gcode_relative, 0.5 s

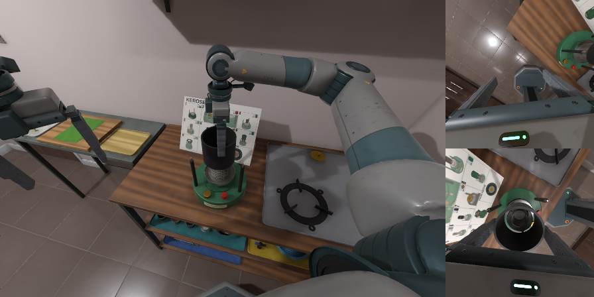R 555 -193 293, 0 0 -100, -95 32 0, 125. L 483 206 396, 0 0 -100, 20 -98 0, 128. Base. Camera 132 -31 689, 66 -27 -70, -37 -93 0

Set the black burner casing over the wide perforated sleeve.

T1 G91 G1 X-0.1 Y-1.0 Z-69.1 A0.0 B0.0 C0.0 S114.9
